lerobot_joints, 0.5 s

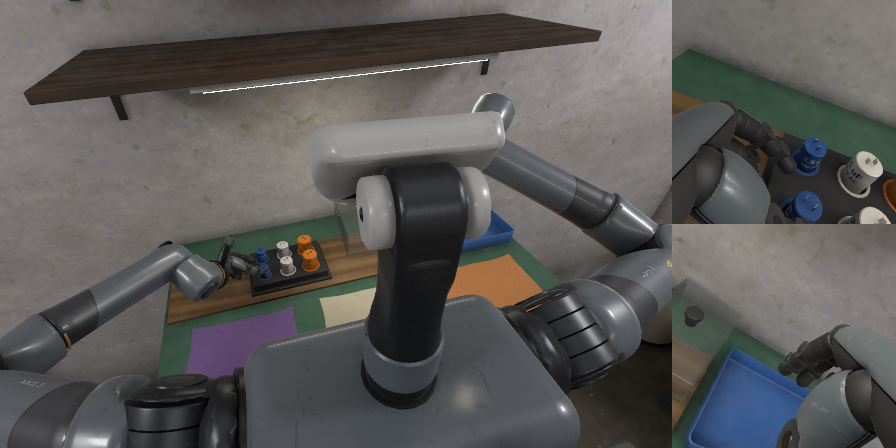R joints 27 81 -4 127 69 -89 51, 531 -320 277, 0 0 -100, 99 -13 0, 91, tips 17 -6 124, 28 100 125, 6 102 125, -18 103 121. L joints 43 78 -54 110 -127 32 -71, 590 154 80, 27 -72 -64, -85 -48 19, 23, tips 16 -19 124, 26 -74 125, 6 -44 75, -13 -40 67. Torso joints 587. Base. Camera -110 88 715, 78 -18 -61, -25 -97 -4
{"right_j1.pos": 27.1, "right_j2.pos": 81.3, "right_j3.pos": -3.6, "right_j4.pos": 127.3, "right_j5.pos": 68.6, "right_j6.pos": -89.1, "right_j7.pos": 51.2, "right_grip.pos": 95, "right_thumb_x.pos": 16.9, "right_thumb_y.pos": -6.2, "right_thumb_z.pos": 123.8, "right_index_x.pos": 28.5, "right_index_y.pos": 100.1, "right_index_z.pos": 125.2, "right_middle_x.pos": 5.6, "right_middle_y.pos": 102.2, "right_middle_z.pos": 124.8, "right_ring_x.pos": -17.6, "right_ring_y.pos": 102.7, "right_ring_z.pos": 121.1, "left_j1.pos": 43.4, "left_j2.pos": 78.5, "left_j3.pos": -54.2, "left_j4.pos": 109.6, "left_j5.pos": -126.6, "left_j6.pos": 32.4, "left_j7.pos": -71.0, "left_grip.pos": 24, "left_thumb_x.pos": 16.4, "left_thumb_y.pos": -18.8, "left_thumb_z.pos": 123.6, "left_index_x.pos": 25.9, "left_index_y.pos": -73.6, "left_index_z.pos": 125.1, "left_middle_x.pos": 5.6, "left_middle_y.pos": -43.7, "left_middle_z.pos": 74.8, "left_ring_x.pos": -13.1, "left_ring_y.pos": -40.1, "left_ring_z.pos": 66.5, "t1.pos": 587.4, "forward.pos": 0.0, "left.pos": 0.0, "turn_left.pos": 0.0}

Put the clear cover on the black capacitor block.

{"right_j1.pos": 50.7, "right_j2.pos": 66.1, "right_j3.pos": -33.3, "right_j4.pos": 116.0, "right_j5.pos": 50.7, "right_j6.pos": -98.1, "right_j7.pos": 71.2, "right_grip.pos": 78, "right_thumb_x.pos": 16.9, "right_thumb_y.pos": 7.3, "right_thumb_z.pos": 125.8, "right_index_x.pos": 28.0, "right_index_y.pos": 92.9, "right_index_z.pos": 126.7, "right_middle_x.pos": 5.6, "right_middle_y.pos": 96.0, "right_middle_z.pos": 124.8, "right_ring_x.pos": -17.2, "right_ring_y.pos": 93.7, "right_ring_z.pos": 121.1, "left_j1.pos": 46.5, "left_j2.pos": 87.9, "left_j3.pos": -57.5, "left_j4.pos": 109.3, "left_j5.pos": -105.8, "left_j6.pos": 27.3, "left_j7.pos": -96.0, "left_grip.pos": 24, "left_thumb_x.pos": 16.5, "left_thumb_y.pos": -18.9, "left_thumb_z.pos": 124.1, "left_index_x.pos": 25.9, "left_index_y.pos": -73.7, "left_index_z.pos": 125.1, "left_middle_x.pos": 5.6, "left_middle_y.pos": -43.6, "left_middle_z.pos": 74.9, "left_ring_x.pos": -13.3, "left_ring_y.pos": -40.3, "left_ring_z.pos": 65.8, "t1.pos": 587.3, "forward.pos": 0.0, "left.pos": 0.0, "turn_left.pos": 0.0}
